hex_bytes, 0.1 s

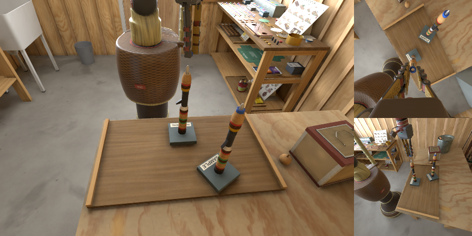R 46 230 532, 7 100 -2, -35 1 -94, 19. Camera 622, 3 69 72, 100 -4 0

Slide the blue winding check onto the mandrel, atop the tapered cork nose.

7F8805868800800800E26
